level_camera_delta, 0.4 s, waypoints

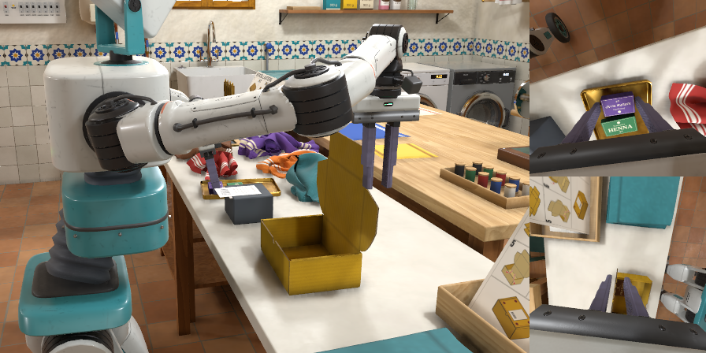R 216 330 1063, 0 100 0, -97 0 -24, 28. L -147 559 1737, 21 98 4, -15 0 99, 81. Base. Camera 578, 0 29 96, 100 -1 0

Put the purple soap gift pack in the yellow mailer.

R500500500 L500499500500500500486 B500500500
